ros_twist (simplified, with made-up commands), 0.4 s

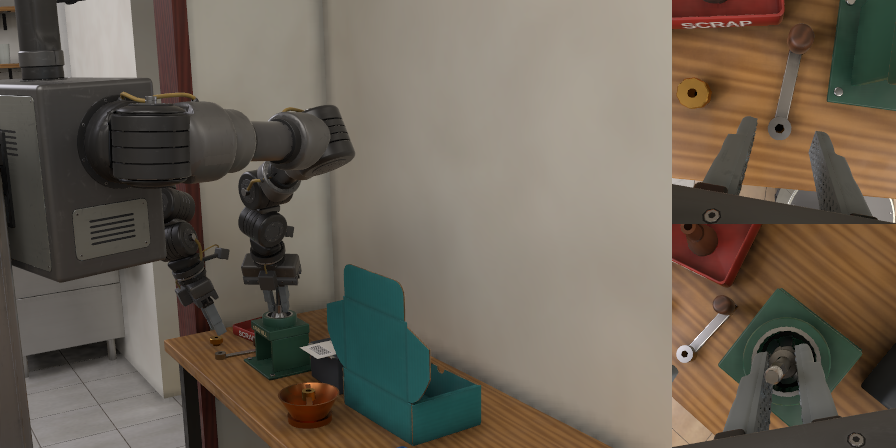R 555 95 133, 33 25 -91, 58 -81 -1, 19. L 492 234 75, 34 -12 -93, -34 -94 0, 42. Base. Camera -558 -1293 664, 67 72 -20, 73 -68 -4

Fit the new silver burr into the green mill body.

right_twist: {linear: {x: 0.000, y: 0.000, z: 0.000}, angular: {x: 0.00, y: 0.00, z: 0.00}}
right_gripper: {position: 0.034}
left_twist: {linear: {x: 0.000, y: 0.000, z: 0.000}, angular: {x: 0.00, y: 0.00, z: 0.00}}
left_gripper: {position: 0.042}
cmd_vel: {linear: {x: 0.000, y: 0.000}, angular: {z: 0.000}}
